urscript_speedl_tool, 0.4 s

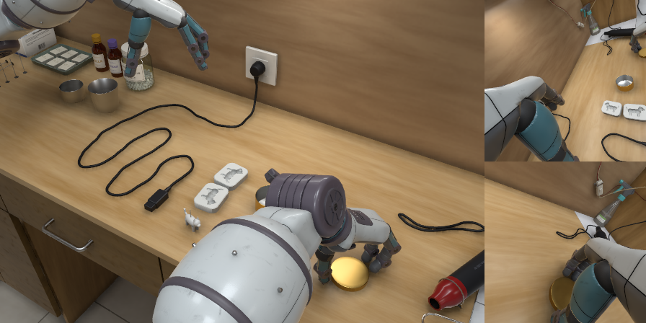R 183 670 504, 0 100 1, 93 -1 38, 70, tips 21 13 153, 30 102 155, 6 103 155. L -153 468 843, 0 100 0, -97 0 -24, 119, tips 22 14 152, 30 -130 154, 6 -130 154. Camera 691, 0 65 76, 100 0 0

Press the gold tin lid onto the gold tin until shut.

speedl(in_tool([0.000, 0.000, 0.005, 0.00, 0.00, 0.00]), a=5) # right
rq_move(154) # right
set_thumb([0.002, 0.000, 0.000]) # right
set_index([0.000, -0.009, 0.000]) # right
set_middle([0.000, -0.013, 0.000]) # right
speedl(in_tool([0.000, 0.000, 0.000, 0.00, 0.00, 0.00]), a=5) # left
rq_move(0) # left
set_thumb([0.000, 0.000, 0.000]) # left
set_index([0.000, 0.000, 0.000]) # left
set_middle([0.000, 0.000, 0.000]) # left
